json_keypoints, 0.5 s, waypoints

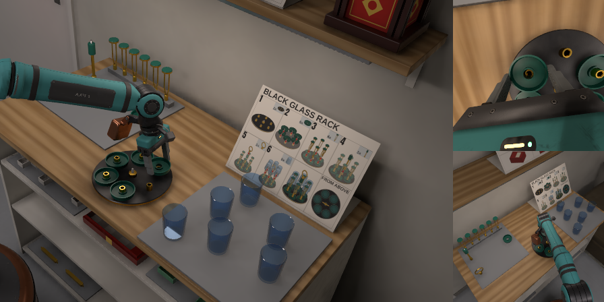R 543 -495 50, -2 -21 -98, -100 10 0, 74. Base. Camera -449 -1083 1064, 73 27 -63, 43 -90 11
{"arm": {"points": [546.1, -470.1, 167.4, 590.3, -499.8, 50.0, 496.5, -490.5, 50.2]}, "base": [0.0, 0.0, 0.000]}

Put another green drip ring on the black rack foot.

{"arm": {"points": [545.9, -469.6, 147.6, 589.1, -499.1, 30.2, 497.4, -490.0, 30.4]}, "base": [0.0, -0.1, 0.000]}
